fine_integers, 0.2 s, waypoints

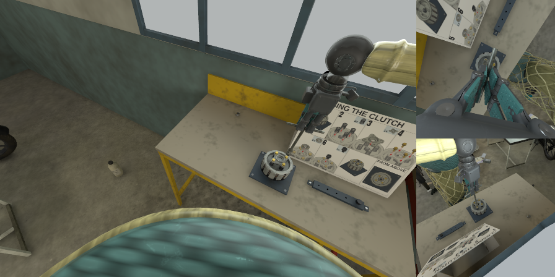R 576 -246 302, 1 -1 -100, -98 22 -1, 8. Base. Camera 126 11 728, 63 10 -77, 16 -99 0
57637,-24551,30234,19662,-24488,149,808,0,0,0

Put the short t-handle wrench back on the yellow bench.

62059,-19711,28425,24537,-21062,500,36,6,2,5
